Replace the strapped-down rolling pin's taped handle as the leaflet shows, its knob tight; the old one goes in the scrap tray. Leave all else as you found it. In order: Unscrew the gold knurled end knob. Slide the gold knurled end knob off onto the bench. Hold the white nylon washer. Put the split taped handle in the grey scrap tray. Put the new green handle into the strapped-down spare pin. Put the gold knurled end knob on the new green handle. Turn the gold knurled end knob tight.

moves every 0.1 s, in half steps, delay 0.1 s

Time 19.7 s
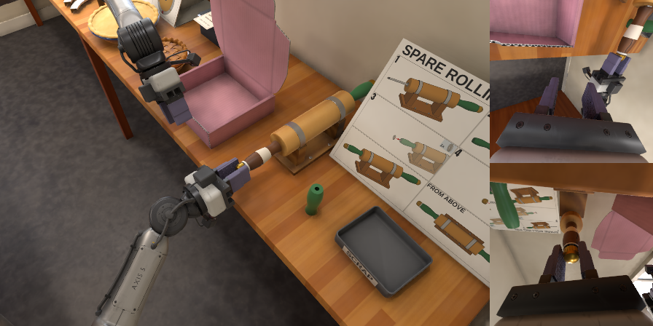C553 R496646359578500562445546570025e430655254 L461639387536582455552443436042e399592476

R498500501412500430500
R498500501410500431500
R498500501410500431500
R498500501412500430500e555456491
R498500501412500430500
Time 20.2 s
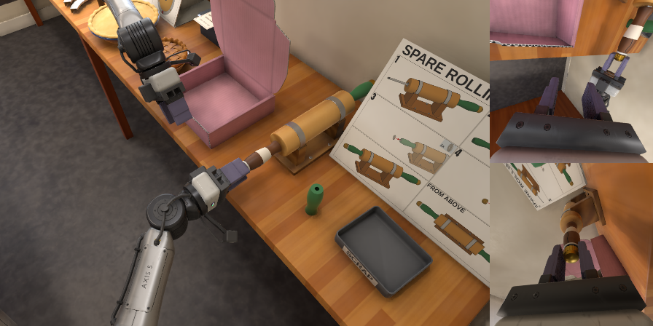C553 R496646359578500562495600506025e446643249 L461639387536582455552443436042e399592476

R498500501412500430500
R498500501412500430500
R498500501412500430500e540462501
R498500501409500430500
R498500501409500430500
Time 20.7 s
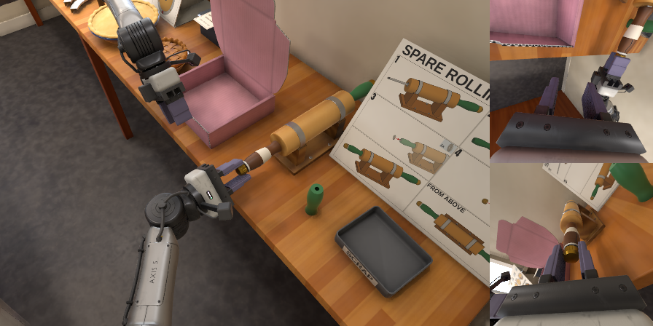C553 R496646359578500562550559437025e456633249 L461639387536582455552443436042e399592476

R498500501410500429500
R498500501412500430500
R498500501410500431500e532464507
R500500500410500431500
R500500500409500430500
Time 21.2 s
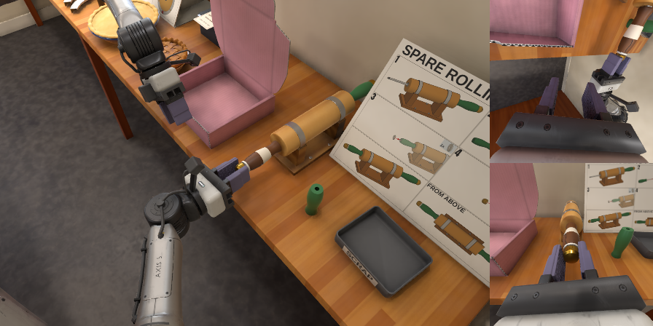C553 R495646359578500562557461428025e464625251 L461639387536582455552443436042e399592476

R500500500409500430500
R500500500417500434500e526470513
R500500500446500458500
hold
hold
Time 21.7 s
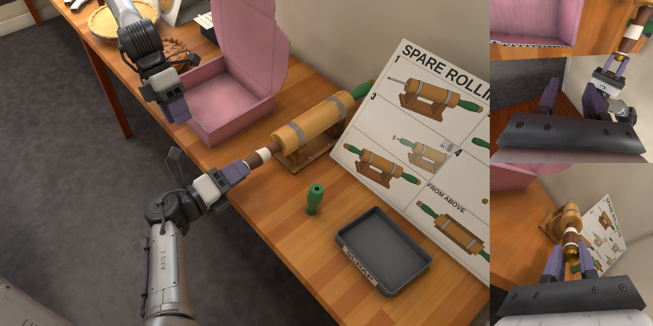C553 R495646359578500562521406473025e469620253 L461639387536582455552443436042e399592476

hold
R500500500500500500510
R500500500500500500508
hold
R500500500501500502500
R500500500505500504500
R500500500514500510500
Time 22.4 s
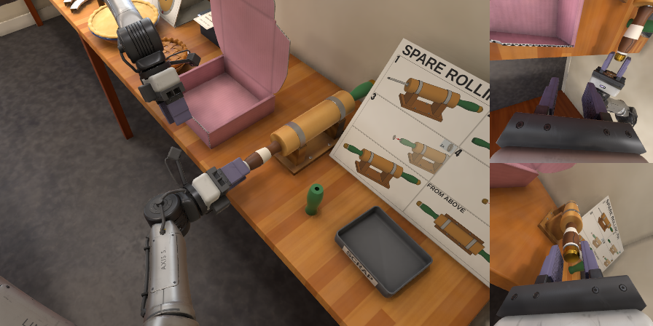C553 R495646359578500562522406472033e469620253 L460639387536582455552443436042e399592476

R500500500542500532500
R500500500571500555500
R498500501586500567500
R498500501588500570500e474528491
R500500500590500569500
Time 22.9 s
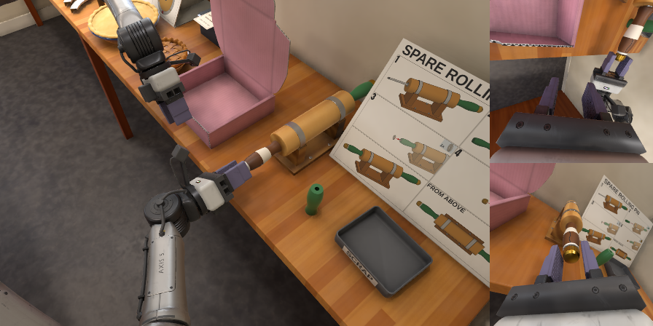C553 R495646359578500562553447433033e463626251 L460639387536582455552443436042e399592476

R502500499590500569500
R499502498590500569500e473530492
R499500498590498569500
R500500500590498569500
R500500500588500570500
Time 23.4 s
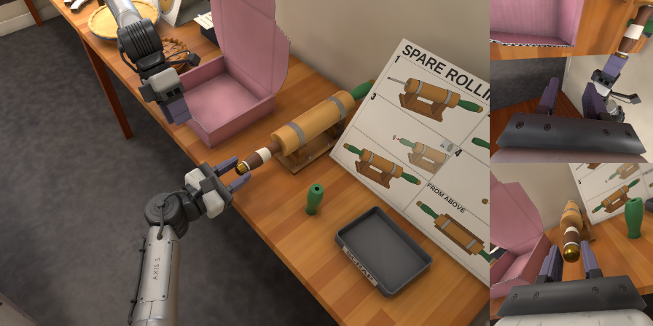C553 R495646359578499562556545430033e456634249 L460639387536582455552443436042e399592476

R498500501588500570500
R498500501590500569500e464534501
R500500500590500569500
R500500500588500570500
R500500500588500570500
